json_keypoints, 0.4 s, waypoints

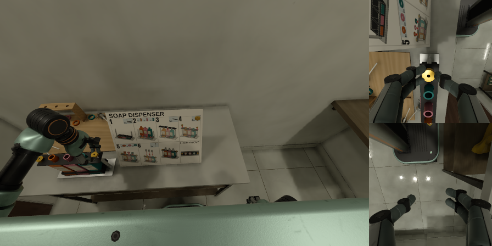R 129 -303 818, 0 0 -100, 100 0 0, 59, tips 0 -39 145, 12 38 146, -12 38 146. L 364 361 981, 0 0 -100, -100 3 0, 15, tips 0 15 145, 12 -17 146, -12 -17 147. Base. Camera 122 -3 1545, 56 -3 -83, -5 -100 0
{"right": {"points": [128.7, -302.5, 938.2, 89.2, -302.9, 818.1, 168.7, -302.9, 818.3], "thumb": [0.0, -38.7, 145.4], "index": [11.5, 37.9, 146.4], "middle": [-11.5, 37.9, 146.4]}, "left": {"points": [364.0, 361.4, 1101.4, 346.1, 361.7, 981.5, 381.1, 360.8, 981.4], "thumb": [0.0, 15.0, 145.4], "index": [11.5, -16.8, 146.4], "middle": [-11.5, -17.5, 146.7]}, "base": [0.0, 0.0, 0.000]}

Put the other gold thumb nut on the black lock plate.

{"right": {"points": [128.7, -302.6, 938.2, 88.9, -303.0, 818.1, 169.0, -302.9, 818.2], "thumb": [0.0, -39.0, 145.4], "index": [11.5, 39.0, 146.6], "middle": [-11.5, 39.0, 146.6]}, "left": {"points": [363.9, 362.0, 1099.7, 353.2, 362.2, 979.7, 373.6, 361.6, 979.6], "thumb": [0.0, 2.6, 140.4], "index": [11.5, -7.1, 143.1], "middle": [-11.5, -6.0, 142.9]}}
